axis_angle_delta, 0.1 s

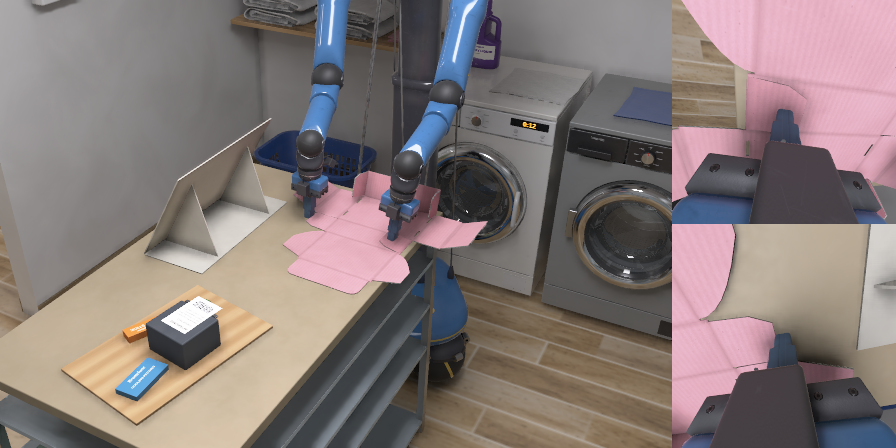R 561 -94 12, 0 -4 -100, -12 -99 4, 0. L 594 173 21, 0 -16 -99, -13 -98 15, 0. Base. Camera 2318 764 1169, -78 -34 -52, -40 92 -1

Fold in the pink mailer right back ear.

right position: 0.3 0.4 0.8; rotation: 0.91 0.38 0.17 0.4
left position: 0.1 0.0 -1.2; rotation: -0.50 -0.86 0.13 0.6; gripper: 0.0
